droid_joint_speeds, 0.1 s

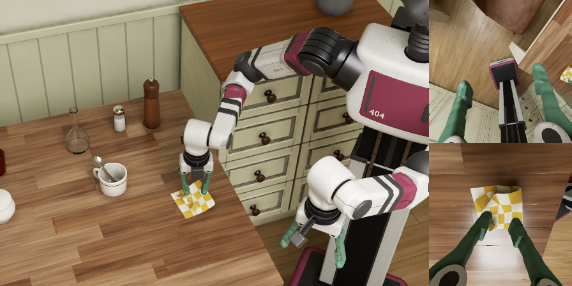R joints -27 47 111 44 -79 -22, 208 -461 56, 0 1 -100, -49 87 0, 31. L joints 91 -5 31 -162 114 -149, 523 -66 387, 0 0 -100, 0 -100 0, 100. Torso joints 840. Camera 1413 52 1532, -66 -26 -70, -40 91 5

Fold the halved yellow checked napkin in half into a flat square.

[0.01, -0.04, -0.06, -0.03, 0.03, 1.38, 0.69, -0.02, 0.00, 0.04, 0.00, 0.02, 0.01, 0.00, 0.000]
